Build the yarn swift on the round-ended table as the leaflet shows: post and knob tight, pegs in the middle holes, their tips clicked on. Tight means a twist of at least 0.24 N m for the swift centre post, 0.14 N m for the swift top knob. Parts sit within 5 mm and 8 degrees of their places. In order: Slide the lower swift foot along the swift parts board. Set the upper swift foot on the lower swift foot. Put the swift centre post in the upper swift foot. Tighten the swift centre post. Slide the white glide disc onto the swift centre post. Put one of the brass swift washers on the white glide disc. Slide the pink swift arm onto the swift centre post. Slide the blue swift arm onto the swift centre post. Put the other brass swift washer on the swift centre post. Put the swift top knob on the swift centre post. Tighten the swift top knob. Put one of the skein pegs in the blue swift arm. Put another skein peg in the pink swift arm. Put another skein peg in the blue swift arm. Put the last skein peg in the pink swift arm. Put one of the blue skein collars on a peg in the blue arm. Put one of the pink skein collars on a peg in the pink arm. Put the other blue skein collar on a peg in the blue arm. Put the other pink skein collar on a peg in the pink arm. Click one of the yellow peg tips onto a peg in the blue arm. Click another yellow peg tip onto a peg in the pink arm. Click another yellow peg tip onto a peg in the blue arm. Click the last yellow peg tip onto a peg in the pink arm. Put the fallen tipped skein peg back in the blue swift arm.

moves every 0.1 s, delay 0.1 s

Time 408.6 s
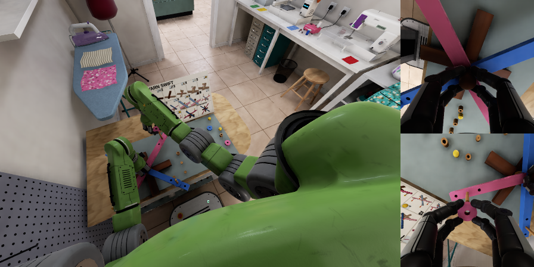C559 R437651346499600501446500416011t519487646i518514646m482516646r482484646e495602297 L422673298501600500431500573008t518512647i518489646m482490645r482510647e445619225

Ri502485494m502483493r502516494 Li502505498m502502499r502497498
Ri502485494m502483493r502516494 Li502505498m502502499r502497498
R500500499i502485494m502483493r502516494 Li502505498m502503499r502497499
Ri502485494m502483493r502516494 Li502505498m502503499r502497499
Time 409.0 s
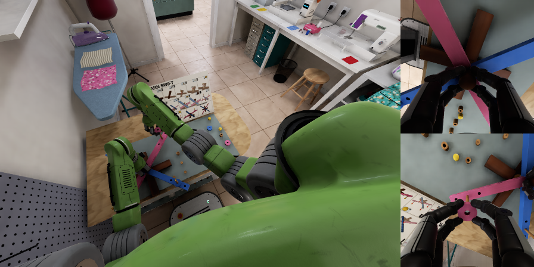C559 R438651346500600500446499416011t519487646i518514646m482516646r482484646e496602296 L422673298501600500431500573008t518512647i518489646m482490645r482510646e446619225

Ri502485494m502483493r502516494 Li502505498m502503499r502496499
R501500498500499499500i502485494m502483493r502516494 Li502505498m502503499r502496499
R501502498i502485494m502483493r502516494 Li502505498m502503499r502496499
R501503499i502485494m502483493r502516494 Li502505498m502503499r502497499
R501504500i502485494m502483493r502516494 Li502505498m502503499r502497499
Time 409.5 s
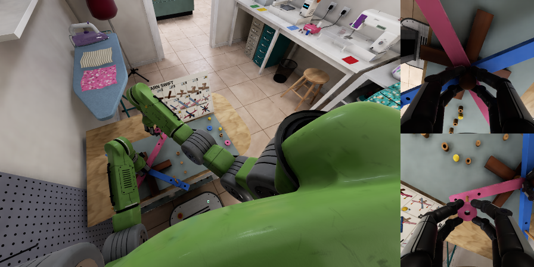C559 R438652345501600500446500416011t519487646i518514646m482516646r482484646e496602296 L422673298501600500431500573008t518512647i518489646m482490645r482510646e446619225

R501504500i502485493m502483493r502516493 Li502505498m502503499r502497499
R501505499i502485493m502483493r502516493 Li502505498m502503499r502497499
R501505499i502485494m502483493r502516494 Li502505498m502503499r502497499
R501505499i502485494m502483493r502516494 Li502505498m502503499r502497499
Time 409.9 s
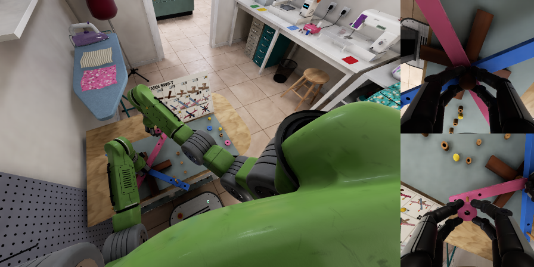C559 R438654346501600500446500416011t519487646i518514646m482516646r482484646e496603296 L422673298501600500431500573008t518512647i518489646m482490645r482510646e446619225

R500504499i502485494m502483493r502516494 Li502505498m502503499r502497499
R501505499i502485494m502483493r502516494 Li502505498m502503499r502497499
R501505499i503485494m503483493r503516494 Li502505498m502503499r502497499
Ri503485494m503483493r503516493 Li502505498m502503499r502497499
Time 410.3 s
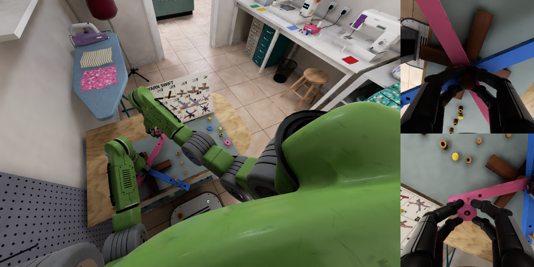C559 R438657346501600500446500416011t519487646i518514646m482516646r482484646e496604296 L422673298501600500431500573008t518512647i518489646m482490645r482510646e446619225

Ri503485494m503483493r503516493 Li502505498m502503499r502497499
Ri503485494m503483493r503516494 Li502505498m502503499r502497499
Ri503485494m503483493r503516494 Li502505498m502503499r502497499
Ri503485494m503483493r503516494 Li502505498m502503499r502497499
R504500498500501500500i503485494m503483493r503516494 Li502505498m502503499r502497499
R509502496i503485494m503483493r503516494 Li502505498m502503499r502497499
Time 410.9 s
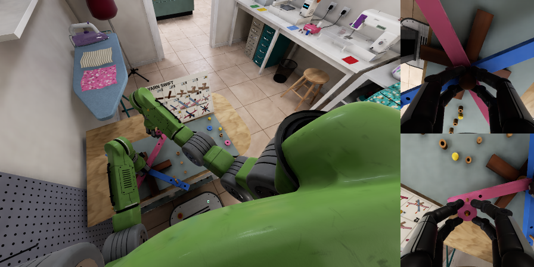C559 R438657345500600500446500416011t519487646i518514646m482516646r482484646e497605296 L422673298501600500431500573008t518512647i518489646m482490645r482510646e446619225

R515504493500502500500i503485494m503483493r503516494 Li502505498m502503499r502497499
R520504490500503500500i503485494m503483493r503516493 Li502505498m502503499r502497499
R525506487500503500500i503485494m503483493r503516493 Li502505498m502503499r502497499
R529508483500503500500i503485494m503483493r503516494 Li502505498m502503499r502497499
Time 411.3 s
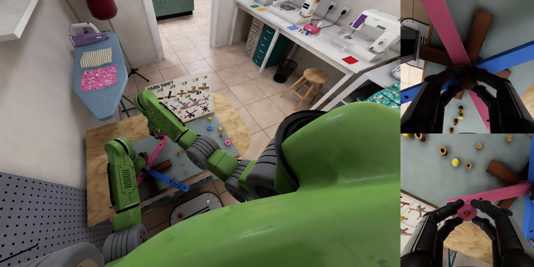C559 R445659342500600500443500418011t519487646i518514646m482516646r482484646e503609291 L422673298501600500431500573008t518512647i518489646m482490645r482510646e446619225

R531509478499504500500i503485494m503483493r503516494 Li502505498m502503499r502497499
R531509474499505500500i503485494m503483493r503516494 Li502505498m502503499r502497499
R529510470500505499500i503485494m503483493r503516494 Li502505498m502503499r502497499
R527511468500505499500i503485494m503483493r503516494 Li502505498m502503499r502497499
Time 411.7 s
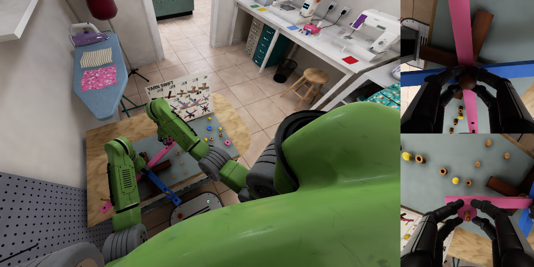C559 R457663333499600500439499421011t519487646i518514646m482516646r482484646e515615281 L422673298501600500431500573008t518512647i518489646m482490645r482510646e445619226

R524511465499504499500i503485494m503483493r503516494 Li502505498m502503499r502497499
R521510464499504499500i503485494m503483493r503516493 Li502505498m502503499r502497498
R518510462499505499500i503485494m503483493r503516493 Li502505498m502503499r502497498
R515510461500505500500i503485494m503483493r503516493 Li502505498m502503499r502497499
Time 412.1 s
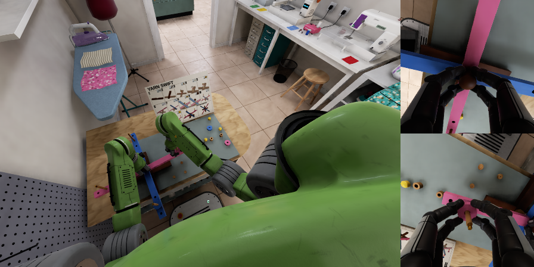C559 R467667319500600500434500425011t519487646i518514646m482516646r482484646e527620270 L422673299501600500431500573008t518512647i518489646m482490645r482510646e445619226

R511511459500505500500i503485494m503483493r503516494 Li502505498m502502499r502497499
R507511459499505500500i503485494m503483493r503516494e522504483 Li502505498m502503499r502497499
R503510459499504499500i503485494m503483493r503516494 Li502505498m502503499r502496499
R500509459499504500500i504485494m504483493r504516494 Li502505498m502502499r502497499
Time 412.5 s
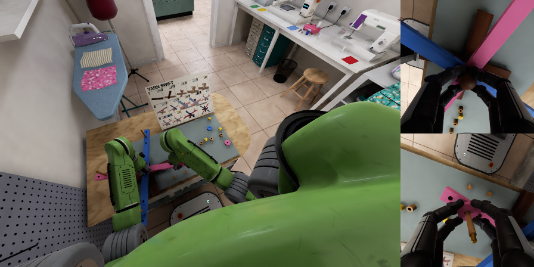C559 R471672302500600500428500430011t519487646i518514646m482516646r482484646e536623262 L421674299501600500431500573008t518512647i518489646m482490645r482510646e445619226

R498506461499504500500i504485494m504483493r504516494 Li502505498m502503499r502496499
R496503465499504500500i504485494m504483493r504516494 Li502505498m502503499r502496499
R494500471499503500500i504485494m504483493r504516493 Li502505498m502503499r502496499
R494500477499503500500i504485494m504483493r504516493 Li502505498m502503499r502497498
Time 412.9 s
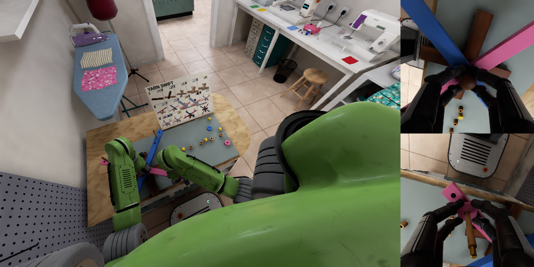C559 R470674287500600500424500435011t519487646i518514646m482516646r482484646e541624261 L421674299501600500431500573008t518512647i518489646m482490645r482510646e445619226

R495499484i504485494m504483493r504516493 Li502505498m502502499r502497498
R497500489i504485494m504483493r504516494 Li502505498m502502499r502497498
R498500494i504485494m504483493r504516494 Li502505498m502503499r502496499
Ri504485494m504483493r504516494 Li502506498m502504499r502496499
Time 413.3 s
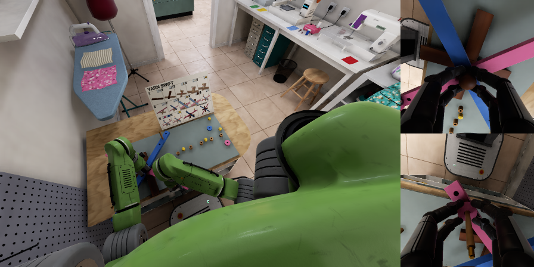C559 R468674281501600499423500436011t519487646i518514646m482516646r482484646e540625261 L422674299501600500431500573008t518512647i518489646m482490645r482510646e445619226

R500499499i504485494m504483493r504516494 Li502506498m502504499r502495499
Ri504485494m504483493r504516494 Li502506498m502504499r502496499
Ri504485494m504483493r504516493 Li502505498m502503499r502496499
Rt499509497i503487495m503485494r503514495 Li502505499m502502499r502497499
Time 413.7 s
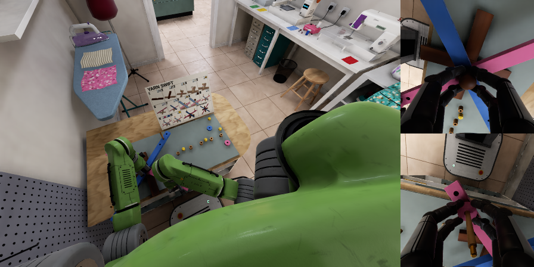C559 R467674280500600499423500436011t519487646i518514646m482516646r482484646e540625261 L421674299501600500431500573008t518512647i518489646m482490645r482510646e445619226

R501500500500501500500t499504499i501495498m501494498r501506498 Li502505499m502502499r502497499
Rt500499500i500501500m500501500r500499500 Li502504499m502502499r502497499
Ri500501500m500501500r500499500 Lt500498499i502504498m501502499r501497499
Rt500498500i500501500m500501500r500499500 Li502503498m501501499r501498499
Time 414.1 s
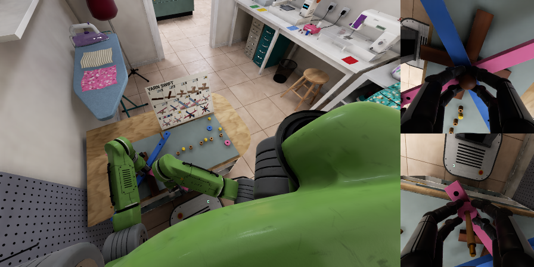C559 R468674281500600499422500437014t519485647i518516646m482517647r482482647e540625261 L421674299501600500431500573008t518512647i518489647m482490645r482510647e445619226

Ri500502500m500502500r500498500 Li501503499m501501500r501498499
Rt500496500i500504500m500504500r500496500 Li502505498m501502499r501497498
Rt499489499i500511500m500510500r500490500 Lt499497499i502505498m501503499r501496498
Ri500509500m500510500r500492500 Li502505498m501503499r502496499
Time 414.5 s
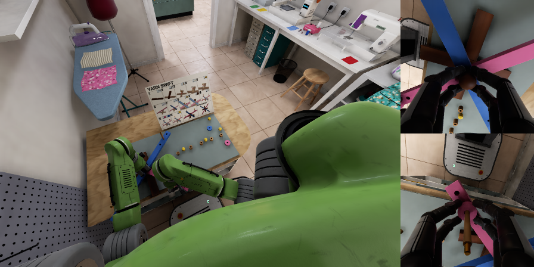C559 R468674281500600499422500437021t519482647i518519646m482520647r482479647e540625261 L422674299501600500431500573008t519512646i518489646m482490645r482510646e445619226

Rt500494500i500505500m500506500r500496500 Li502506498m502503499r502496499
Rt500499500m500502500 Li502506498m502504499r502496499
Rr500501500 Li502506498m502503499r502496498
R500495499m500499500 Li502505498m502503499r502496498
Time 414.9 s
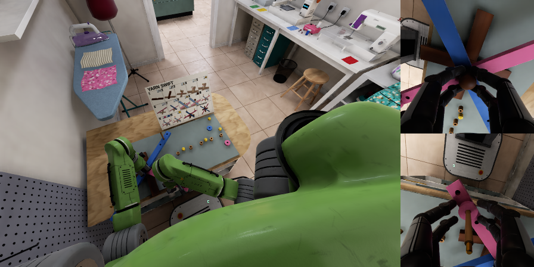C559 R468674281500600499422500437036t519474646i518526646m482528647r482473647e540625261 L422674299501600500431500573008t519512647i518489646m482490645r482510646e445619226

R500484499 Li502505498m502502499r502496499
R501470499m500498500 Li502505498m502502499r502497499
R501457500 Li502505498m502502499r502497499
R503450505 Li502505498m502503499r502497499
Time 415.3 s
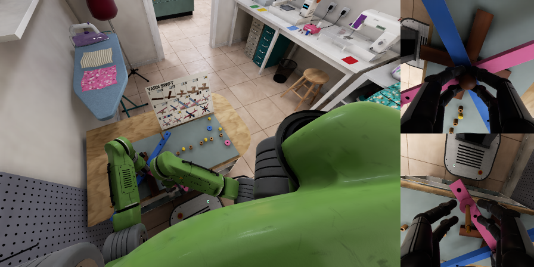C559 R468663281500600499422499437036t518474646i518526646m482526647r482474647e539620261 L422674299501600500431500573008t519512647i518489646m482490645r482510646e445619226

R509453517 Li502505498m502503499r502497499
R516464530 Li502505498m502503499r502497499
R521483542e499489499 Li502505498m502503499r502497499
R523499549501500500500 Li502505498m502502499r502497499
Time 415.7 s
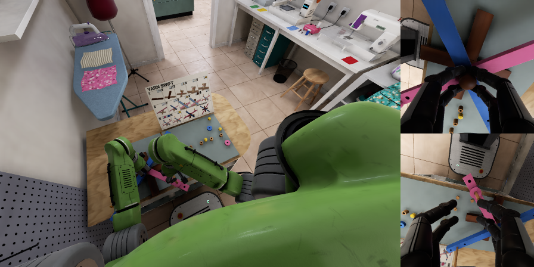C559 R473648292500600499423499437036t518474646i518526646m482526647r482474647e538610261 L421673299501600500431500573008t518512647i518489646m482490645r482510646e445619226

R525508552 Li502505498m502502499r502497499
R525510552 Li502505499m502502499r502496499
R525510552 Li502505498m502503499r502496498
R525510552 Li502505498m502503499r502497499
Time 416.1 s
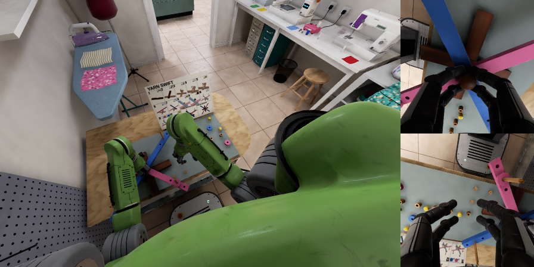C559 R483651314499600498423498437036t518474646i518526646m482526647r482474647e536612263 L421673299501600500431500573008t518512647i518489646m482490645r482510646e445619226

R525510552 Li502505498m502503499r502497499
R525510551 Li502505498m502503499r502497499
R526510552e491499524 Li502505498m502502499r502497499
R526510552 Li502505498m502502499r502496499
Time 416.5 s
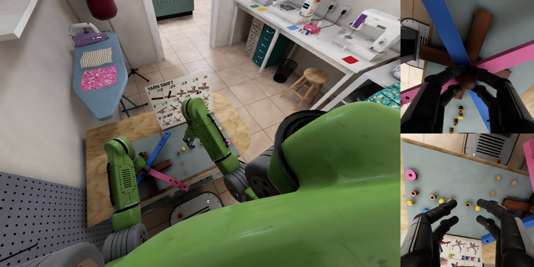C559 R493655335500600498423499437036t518474646i518526646m482526647r482474647e531612272 L422673299501600500431500573008t518512647i518489646m482490645r482510646e445619226

R525510552 Li502505498m502503499r502496499
R525511551 Li502505498m502503499r502497499
R525511551502500500500 Li502505498m502503499r502497498
R525513550 Li502505498m502503499r502497498
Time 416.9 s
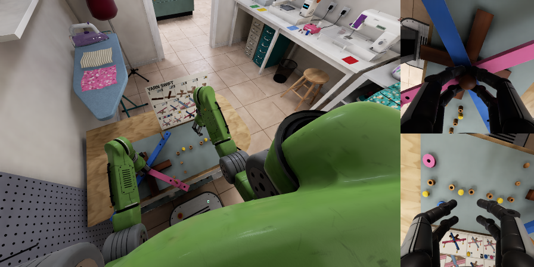C559 R503660357499600498423499437036t518474646i518526646m482526647r482474647e528612286 L422673299501600500431500573008t518512647i518489646m482490645r482510646e445619226

R523520548 Li502505498m502503499r502497499
R521529543 Li502505498m502503499r502496499
R516538532502500500500 Li502506498m502503499r502496499
R511540522 Li502506498m502503499r502496499
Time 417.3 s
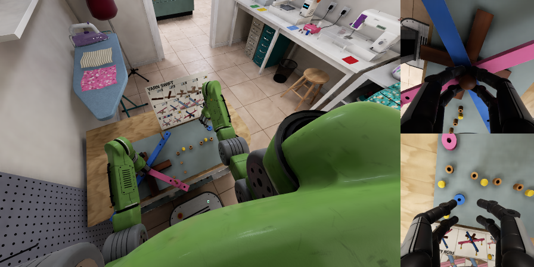C559 R511672374500600498423499436036t518474646i518526646m482526647r482474647e528614300 L421673298501600500431500573008t519512647i518489646m482490645r482510646e445619225

R506534511 Li502506497m502504498r502495498
R503523504 Lt499496498i502507497m502504498r502495498
R501513500 Li502507498m502504499r502495498
R500506500 Li502507497m502505498r502494497
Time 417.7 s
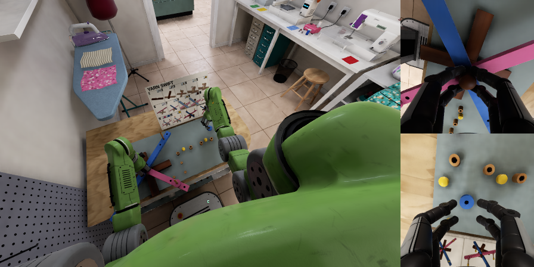C559 R513683377500600500423499436036t518474646i518526646m482526647r482474647e528617302 L422673298501600500431500573008t518512646i518489646m482490645r482510646e445619225

Lt499495498i503509497m502507498r502493497
Li503509496m502507497r503493497
Lt499494498i503510496m502507497r503492497
Li503509496m502506497r503493497
R501503499 Li503509496m502506497r503493497
R501513498 Lt499495498i503509497m502506498r503493497
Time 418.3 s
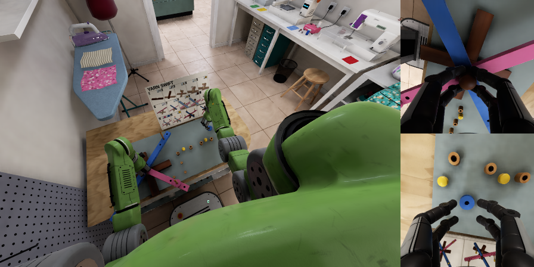C559 R513683378500600500423500437036t518474646i518526646m482526647r482474647e528618302 L422673298501600500431500573007t518512646i518489646m482491645r482509646e445619225

R501521498 Li503508497m502506498r503493497
R501522499 Li503508497m502506498r503494498
R501517500 Li503508497m502505498r503494498
R500509499 Li503508497m502505498r503494498
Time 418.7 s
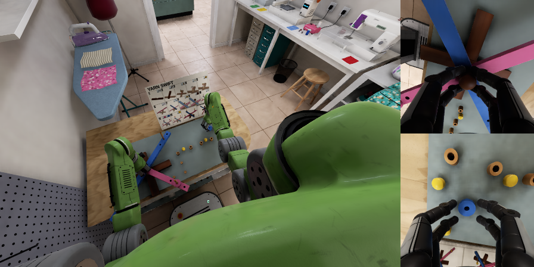C559 R513692377500600500423500436036t518474646i518526646m482526647r482474647e528620302 L422673298501600500431500573007t518512646i518489646m482491645r482510646e445619225

R500504498 Lt499496498i503507497m502505498r503494498
Li503507497m502505498r503495498
Li503507497m502505498r503495498
Li503508497m502506498r503494498
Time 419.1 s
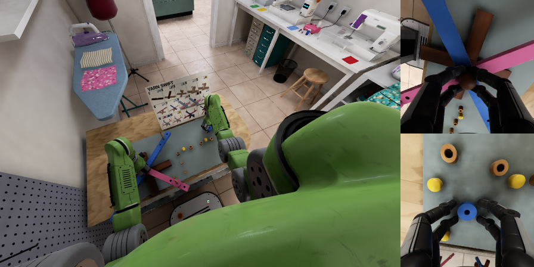C559 R513693377500600500423500437036t518474646i518526646m482526647r482474647e528621302 L422673298501600500431500573007t518512646i518489646m482491645r482510646e445619225

Lt499494498i503509496m502507497r503492497
Rt500503500i500497500m500496500r500504500 Li503510496m503507497r503492497
Rt500505500i500496500m500495500r500505500 Li503509496m503507497r503492497
Ri500496500m500495500r500505500 Li503509496m503506497r503493497
Rt500504500i500496500m500495500r500505500 Lt499495498i503508497m503506497r503494497
Rt500504500i500496500m500495500r500505500 Li503508497m503505497r503494497
